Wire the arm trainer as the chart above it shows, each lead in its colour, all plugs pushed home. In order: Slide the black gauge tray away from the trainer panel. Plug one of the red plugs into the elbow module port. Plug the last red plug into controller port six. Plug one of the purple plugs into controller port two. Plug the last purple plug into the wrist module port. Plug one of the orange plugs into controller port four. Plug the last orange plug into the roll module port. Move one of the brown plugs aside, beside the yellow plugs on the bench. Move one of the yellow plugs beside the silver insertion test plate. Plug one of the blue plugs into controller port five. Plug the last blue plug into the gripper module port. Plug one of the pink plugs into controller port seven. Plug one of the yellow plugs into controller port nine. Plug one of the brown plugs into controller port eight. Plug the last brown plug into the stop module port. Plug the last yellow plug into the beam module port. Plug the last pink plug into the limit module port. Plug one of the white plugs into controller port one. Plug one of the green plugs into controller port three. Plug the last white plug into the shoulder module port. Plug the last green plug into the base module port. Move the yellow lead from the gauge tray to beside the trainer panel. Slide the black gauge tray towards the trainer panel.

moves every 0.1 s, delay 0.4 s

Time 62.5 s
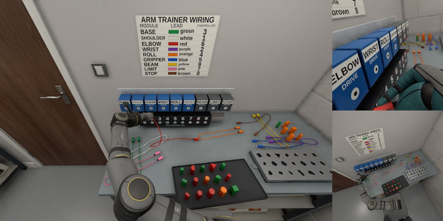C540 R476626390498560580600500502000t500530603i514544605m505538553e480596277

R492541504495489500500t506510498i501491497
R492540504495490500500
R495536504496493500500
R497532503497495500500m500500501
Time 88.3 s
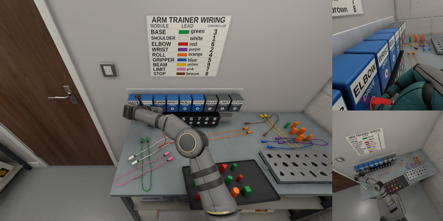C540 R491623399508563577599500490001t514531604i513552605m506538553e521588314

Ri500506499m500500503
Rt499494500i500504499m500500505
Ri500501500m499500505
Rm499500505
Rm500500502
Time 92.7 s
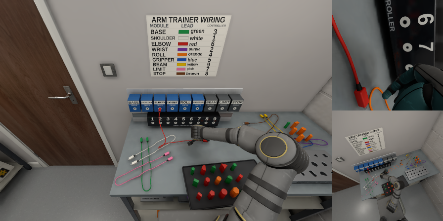C540 R563659376558581496507500600013t513521604i513558605m505536562e572576297

R498509500
hold
hold
Ri500499500
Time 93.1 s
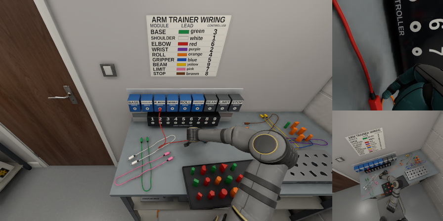C540 R560663376558581494509500600013t513521604i513558605m505536562e571578300

Rt500504499i500495499m500500499
Rt500503500i500496499m500500498
Rt500504499i500495499m500500497
Rt501504500m500500497
Rt501504499i501496499m500500497
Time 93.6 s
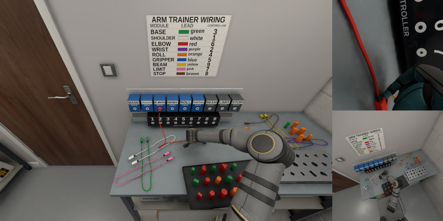C540 R560664376558581495509500600013t513521604i513558605m505536562e571579301

Rt501505499i501495499m500500497
Rt501506499i501494499
Rt500501500i500499500m500500497
Rt500502500i500499500
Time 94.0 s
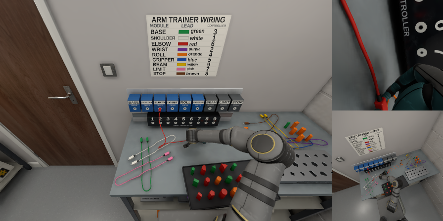C540 R560665375558581494509500600005t513526603i513552604m505536558e571579301

Ri500498500m500501499
R500499500500499500500t500503499i500497499m500501499
R499498500500496500500t500504499i500496499
R498495501500491500500e505496493
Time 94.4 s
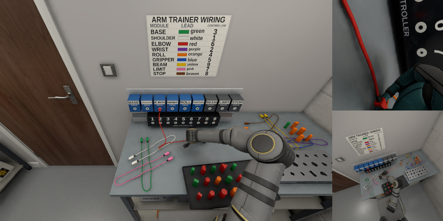C540 R560665376558581494509500600003t513528603i513551604m505536555e571579301

R496492501500485500500t500504499e507493488
R494490502500480500500
R493489502500477500500i501496499
R492488502500475500500
R492488502500475500500
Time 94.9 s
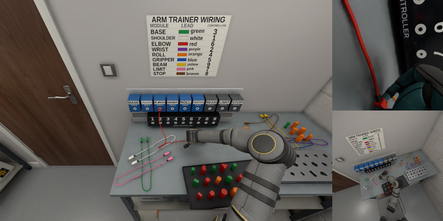C540 R559664376558581497505500600003t513528603i513550604m505537554e572578300

R492489502500475501500e508490480
R492490502500475501500e509493482
R492491503500475501500e509495483
R492492503500474500500
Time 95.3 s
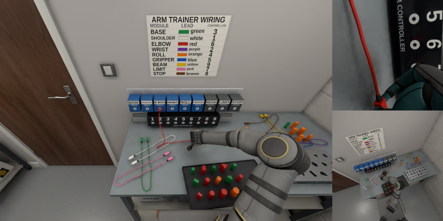C540 R557661377558581511482500598003t513528603i514550604m505537554e574575295

R491494503500475500500t500505499i500495499m500501499
R492494504501475500500t501505499
R491495504500475501500t501506499i501494498
R492495504500475501500i501493498
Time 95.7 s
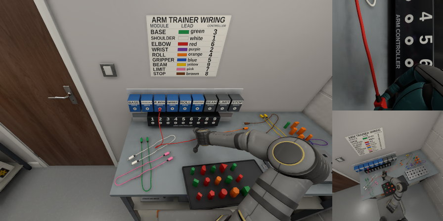C540 R554657378551581528452500588003t513528603i514550604m505537554e576571287

R492495504500474500500
R492495505500475500500
R492496505500475500500t500507498i501493498
R492496506500475501500
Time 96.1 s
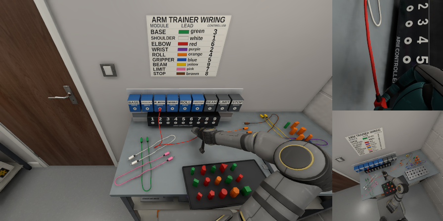C540 R551655380541581542429500570003t513528604i513550605m505538553e576569285

R492497506500475501500
R492497507500475501500
R492497509500475500500e495507516
R492497513500475500500
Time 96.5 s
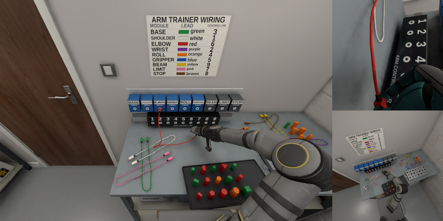C540 R547654382528581552412500547003t513529604i513550605m505538553e574568286

R492497517500476500500
R494498522500482500500
R496498525500488500500t501508498i502491497
R498499519t501509497i502490496
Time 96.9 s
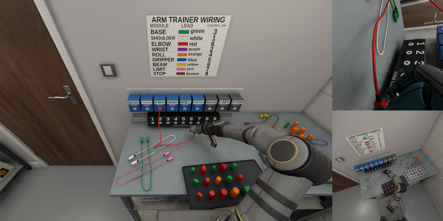C540 R544653384512581557402500520003t513529604i513550605m505538553e573570291

R499499511t501510497i502489496
hold
hold
hold
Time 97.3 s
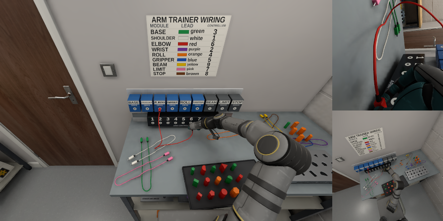C540 R542652391500581558400500500002t513529604i514550605m505538553e571576298

R499501504499500500500
R499501507499501500500
R499501509
R499500508499501500500
R500500507
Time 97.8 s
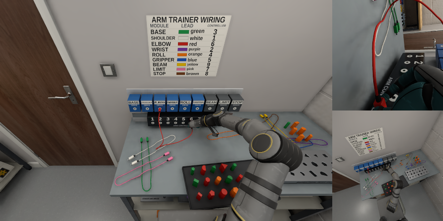C540 R542652393499581559400500499002t513529604i514549605m505538553e571577299

R500499506
Rt500512496i501489496
hold
hold
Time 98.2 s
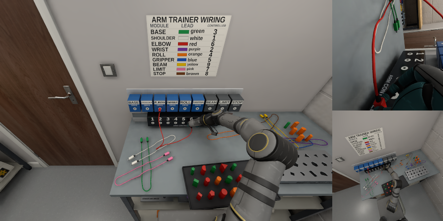C540 R541652395500582557400500500002t514529604i514549605m505538553e570578301

Ri502488496
Rt499514495i503486494
R503500502t500520492i504480491
R504500502i504479490
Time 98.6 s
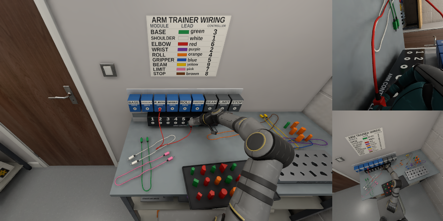C540 R541652396500582557400500500002t515529604i513549605m505538553e570579302

R504500503t499521491
R504500505i504479490
R504500507
R503501508
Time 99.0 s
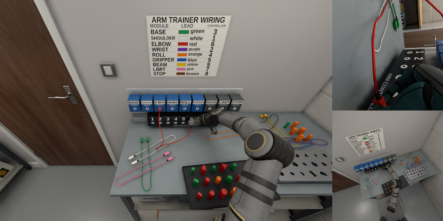C540 R541652396500582557400500500001t515530604i513549604m505538553e570579302

R503501509
R503501509
R502501509
R502501510
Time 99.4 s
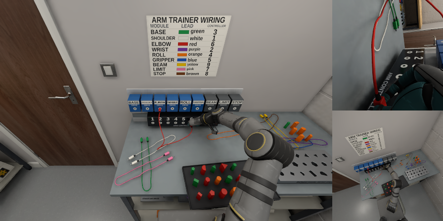C540 R542652397499582557400499500001t514530604i514549604m505538553e570579303

hold
R503501507
R503501507
hold
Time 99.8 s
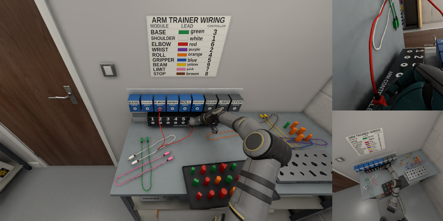C539 R542652398499582557400499500001t514530604i514549605m505538553e570580304

hold
R501501503
R500500499
R500500498
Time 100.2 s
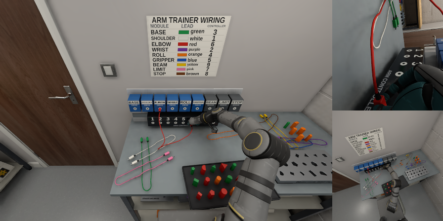C539 R542652399499582557400499500001t515530604i514549605m505538553e570581304

R500500497
hold
hold
R500499500
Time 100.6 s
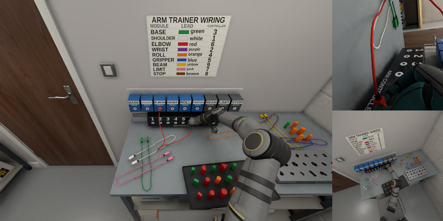C540 R542652398500582557400499500001t514530604i514549605m505538553e570580303

R500499501
hold
hold
R500500501
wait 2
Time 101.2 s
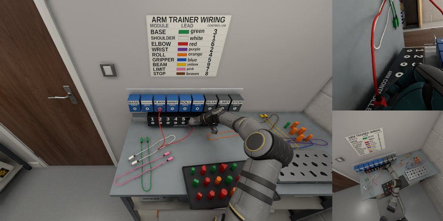C540 R542652398500582557400500500001t513530604i514549605m505538553e570579302

Rt501515494i502483493
Rt500505498i500494498
Rt500499500i501501500
Rt500499500i501501500
Rt500499500i501502500
Rt500498500i500502500
Rt500494500i500505500m500500501
Ri499506500m500499504
Ri499504500m500498506
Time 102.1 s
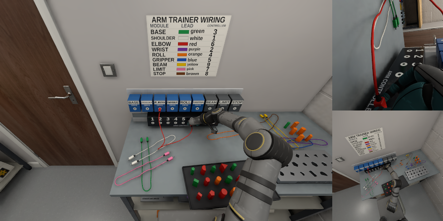C540 R542652398500582557400500500005t513527604i514551605m505538553e570579302

Rm500499506
Rm500500505
Rt500499501i500500501m500500502
Rm500500502
hold
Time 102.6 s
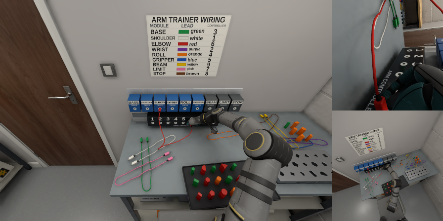C540 R542652398500582557400500500012t513522604i513557605m505536558e570579302

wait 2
R501491496
R501483492499502500500
R502476488494508500500
R504475486488515501500
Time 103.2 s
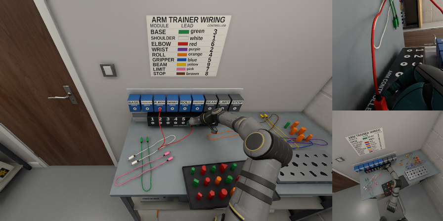C540 R542652398500582557400500500013t513521605i513558606m506536562e570579302

R505481489483520502500
R505489492482522503500
R504495496485519503500
R504499498488515503500
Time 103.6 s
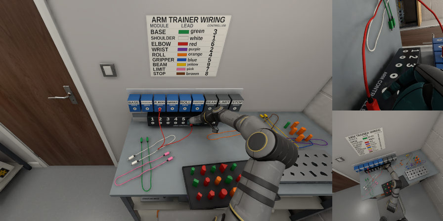C540 R542646394504585553400500507013t513521605i513557606m506536562e567574299

hold
hold
R500500500499501500500
hold
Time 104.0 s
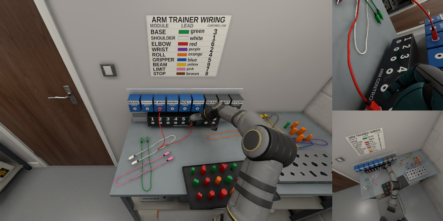C540 R544644392510593535404499529013t513521605i513557606m506536562e562570298

hold
hold
B500498500
B499493500
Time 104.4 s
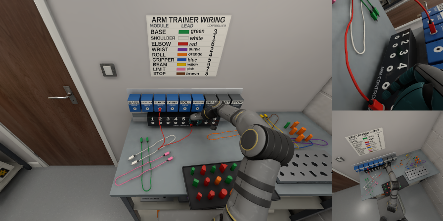C540 R544644392510594532405499532013t513521605i513557606m506536562e561570298

B499485500
B498476500
B498467499
B497459499
B497452499
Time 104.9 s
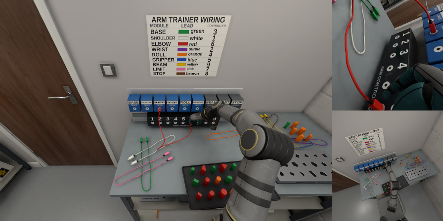C540 R545644391511594532405500533013t513521605i513557606m506536562e562570298

B496446500
B496440500
B495435499
B495430499
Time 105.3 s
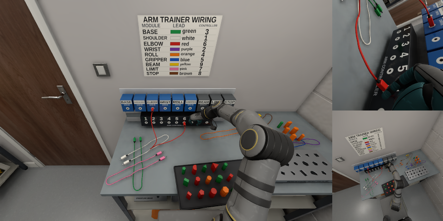C540 R545644391511594532405500533013t513521605i513557606m506536562e564570298

B495427499
B495425499
B494424499
B494423499
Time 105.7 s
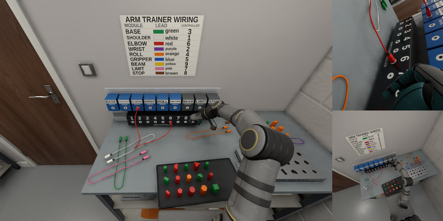C540 R545644391511594532405500533013t513521605i513557606m506536562e562570298

B494424499
B495425499
B495428499
B495432499
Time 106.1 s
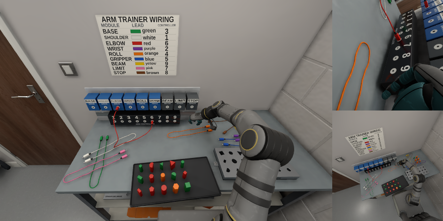C540 R544644391511594532405500533013t513521605i513557606m506536562e565570298

B495437499
B496442499
B497448500
B497455500
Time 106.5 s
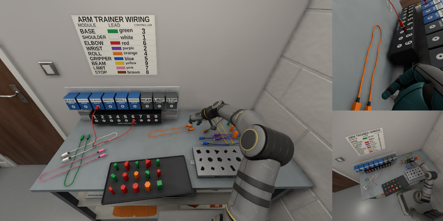C540 R544644391511594532405500532013t513521605i513557606m506536562e564570298

B497463500
B498471499
B499479499
B499487500
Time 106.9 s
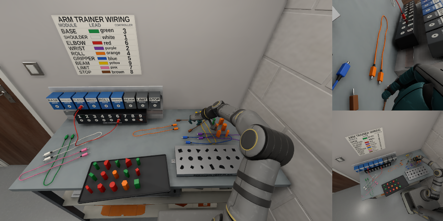C540 R544644392510594532405499532013t513521605i513557606m506536562e561570298

hold
hold
hold
hold
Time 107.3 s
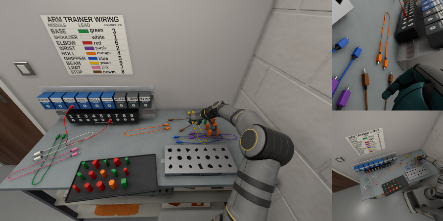C540 R544644392510594532405499532013t513521605i513557606m506536562e561570298

hold
R501500500497505501500
R502501500492510503500
R504503500487518506500
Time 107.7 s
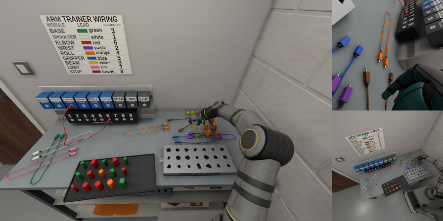C540 R544644392511594532405500532013t513521605i513557606m506536562e562570298

R506505501483524509500
R508507501480529513500
R509508501478533516500
R510509501478535519500
